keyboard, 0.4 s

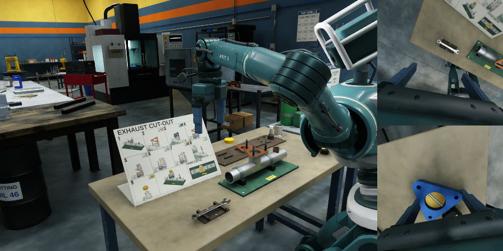R 716 542 1350, -1 100 -1, 62 0 -78, 95. L 55 219 752, 0 100 0, 60 0 80, 110. Base. Camera 554, -1 28 96, 100 4 0

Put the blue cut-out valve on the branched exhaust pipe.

R> a29 r55 s9 q6 x3
